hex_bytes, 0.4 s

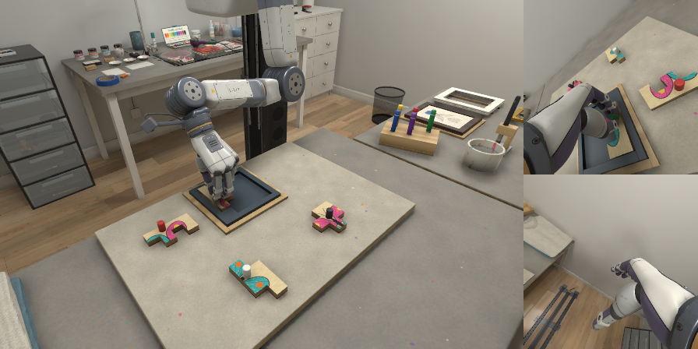R -483 -69 762, 0 100 0, -75 0 -66, 96, tips 15 -12 123, 21 106 124, 4 106 125, -13 107 122, -28 104 102. L -114 448 575, -3 100 0, -70 -2 72, 6, tips 15 -34 124, 24 -55 125, 6 -56 125, -10 -43 56, -22 -42 50. Camera 509, -1 57 82, 100 2 0

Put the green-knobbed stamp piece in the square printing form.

8008008008008008000008008008008008008008008008008008008008008008008177F98217F88087FDFFF7F18478198017EA8018027DE818800800800800800800
